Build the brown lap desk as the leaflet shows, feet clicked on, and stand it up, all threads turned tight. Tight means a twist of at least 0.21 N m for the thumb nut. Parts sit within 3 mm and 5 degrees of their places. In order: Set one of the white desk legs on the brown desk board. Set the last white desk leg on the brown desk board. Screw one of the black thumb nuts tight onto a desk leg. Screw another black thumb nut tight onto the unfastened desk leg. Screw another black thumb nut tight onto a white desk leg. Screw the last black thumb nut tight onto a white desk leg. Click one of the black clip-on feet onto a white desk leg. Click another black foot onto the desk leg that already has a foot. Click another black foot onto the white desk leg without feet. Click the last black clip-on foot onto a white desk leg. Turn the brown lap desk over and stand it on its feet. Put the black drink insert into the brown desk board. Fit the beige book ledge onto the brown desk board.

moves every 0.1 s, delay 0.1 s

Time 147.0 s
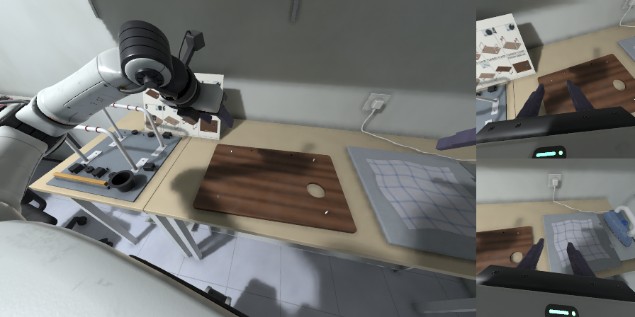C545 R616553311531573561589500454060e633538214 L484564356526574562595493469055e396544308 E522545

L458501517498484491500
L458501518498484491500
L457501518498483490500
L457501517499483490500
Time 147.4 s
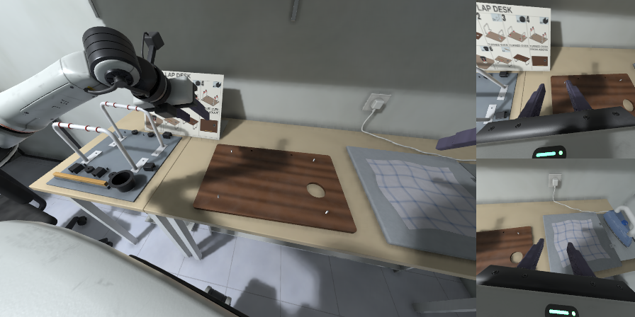C545 R616553311531573561589500454060e633538214 L468564363521573565598480490055e386543299 E522545

L458501517499484491500
L458500517498484491500
L458501517498483491500
L457501517498483491500
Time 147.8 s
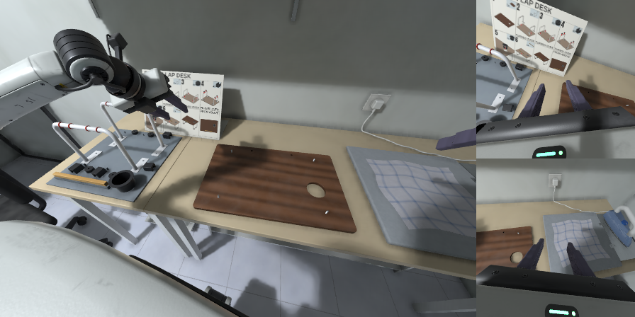C545 R616553311531573561589500454060e633538214 L446565371514572568591464519055e376537285 E522545

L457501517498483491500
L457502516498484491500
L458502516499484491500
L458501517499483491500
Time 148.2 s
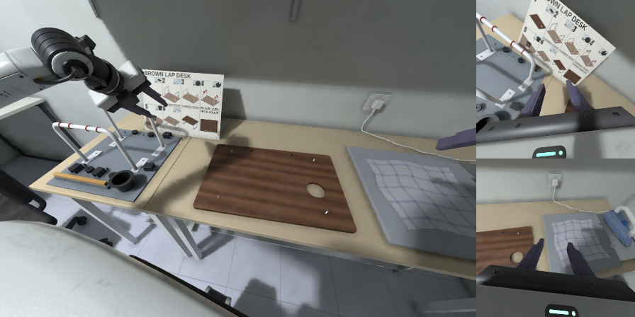C545 R616553311531573561589500454060e633538214 L427565378507572568577453542055e373534278 E522545

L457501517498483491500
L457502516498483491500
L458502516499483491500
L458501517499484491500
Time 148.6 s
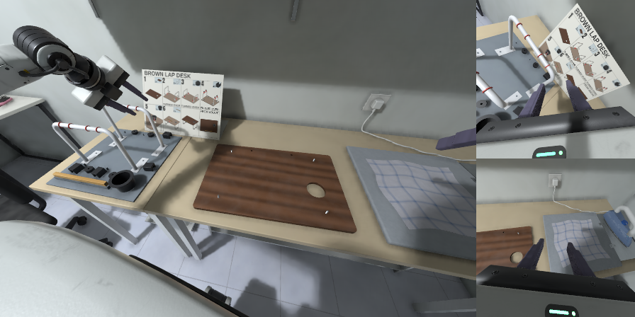C545 R616553311531573561589500454060e633538214 L408566386500574567556444561055e372533276 E522545

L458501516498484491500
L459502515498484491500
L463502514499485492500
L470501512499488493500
